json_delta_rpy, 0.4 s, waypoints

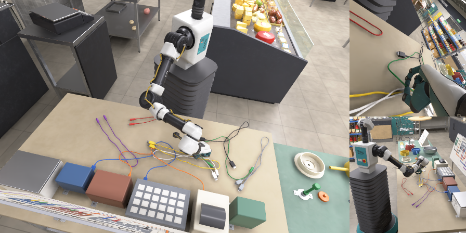R 430 -406 11, 17 -2 -98, 11 99 0, 0, tips 19 38 106, 23 51 108, 7 43 70, -10 40 62, -21 39 56. Base. Camera 619 -914 910, -40 52 -75, 75 66 7

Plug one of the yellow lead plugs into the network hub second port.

{"arm": {"position": {"x": 0.2, "y": 0.7, "z": 6.2}, "rotation": {"roll": 0.0, "pitch": 0.0, "yaw": -0.2}, "thumb": {"thumb_x": 0.0, "thumb_y": 6.5, "thumb_z": -3.1}, "index": {"index_x": -1.9, "index_y": -5.6, "index_z": -3.8}, "middle": {"middle_x": 0.0, "middle_y": 0.0, "middle_z": -5.0}, "ring": {"ring_x": 0.0, "ring_y": 0.5, "ring_z": -4.3}, "little": {"little_x": 0.0, "little_y": 0.4, "little_z": -2.7}}, "base": {"forward": 0.0, "left": -0.1, "turn_left": 0.0}}
